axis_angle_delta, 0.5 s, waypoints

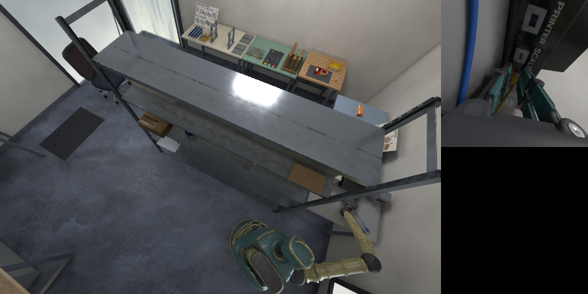R 1055 -202 38, 100 6 -8, 8 0 100, 22. Base. Camera -221 441 1776, 26 33 -91, 80 -60 2

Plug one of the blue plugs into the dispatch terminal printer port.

position: -5.1 -0.3 2.2; gripper: 3.7
base: 0.0 0.0 0.0
